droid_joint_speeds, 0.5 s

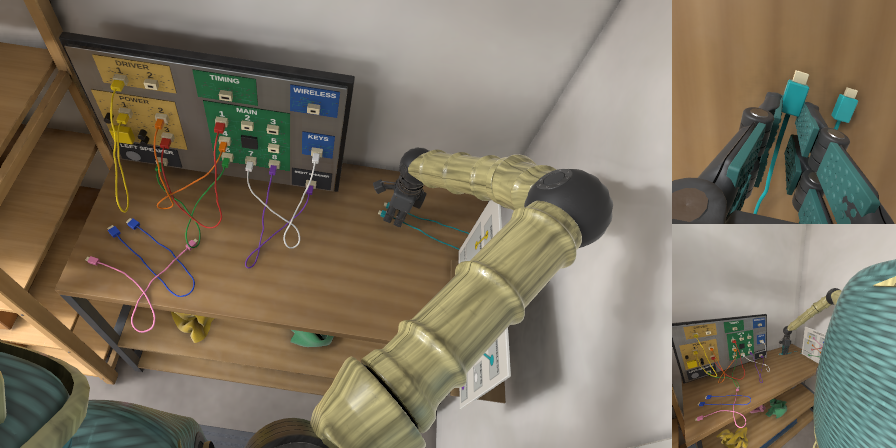R joints 111 60 25 87 -69 -42 -45, 691 -611 813, 4 4 -100, 83 -56 1, 15. Torso joints 761. Camera 33 -214 1954, 49 -17 -85, -21 -98 8

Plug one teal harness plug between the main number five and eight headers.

[0.51, -0.06, -0.31, 0.60, -0.33, -0.01, 1.30, 1.00, 0.000]
